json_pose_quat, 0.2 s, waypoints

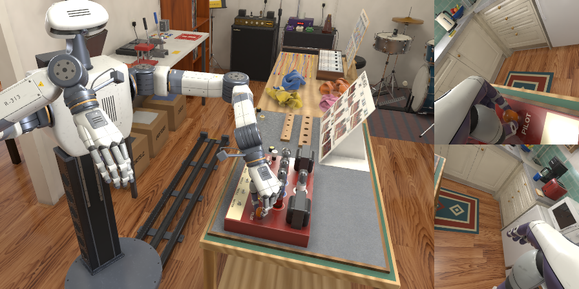R 524 -166 336, 0 0 -100, 100 0 0, 96, tips 15 -12 123, 21 106 124, 4 106 125, -13 107 122, -28 104 102. L 679 192 90, 2 -2 -100, -97 25 -2, 6, tips 16 -31 124, 15 -61 126, 7 -45 63, -10 -42 56, -22 -41 51. Base. Camera 1146 -461 788, -61 61 -51, 70 71 2
{"right": {"position": [0.524, -0.166, 0.336], "rotation": [0.000, -0.707, -0.707, 0.000], "gripper": 0.096, "thumb": [0.015, -0.012, 0.123], "index": [0.021, 0.106, 0.124], "middle": [0.004, 0.106, 0.125], "ring": [-0.013, 0.107, 0.122], "little": [-0.028, 0.104, 0.102]}, "left": {"position": [0.679, 0.192, 0.090], "rotation": [0.001, -0.613, 0.790, -0.013], "gripper": 0.006, "thumb": [0.016, -0.031, 0.124], "index": [0.015, -0.061, 0.126], "middle": [0.007, -0.045, 0.063], "ring": [-0.010, -0.042, 0.056], "little": [-0.022, -0.041, 0.051]}, "base": [0.000, 0.000, 0.000]}

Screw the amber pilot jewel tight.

{"right": {"position": [0.524, -0.167, 0.336]}, "left": {"rotation": [0.003, -0.465, 0.885, -0.015], "gripper": 0.000, "thumb": [0.017, -0.049, 0.118], "index": [0.019, -0.041, 0.118], "ring": [-0.011, -0.042, 0.056], "little": [-0.021, -0.041, 0.051]}}
